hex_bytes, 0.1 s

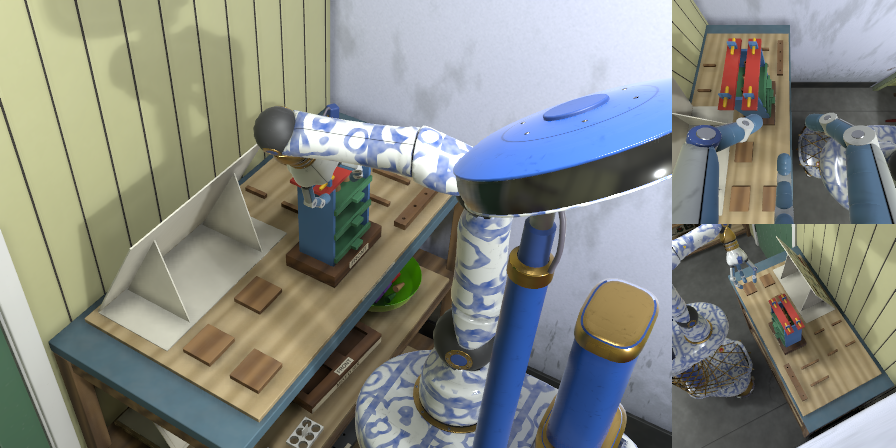R -2 910 1142, 34 79 52, 51 31 -80, 56, tips 0 -36 147, 31 18 147, -31 18 147. Base. Camera 1290, 0 67 75, 100 0 0

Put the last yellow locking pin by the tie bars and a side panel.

done
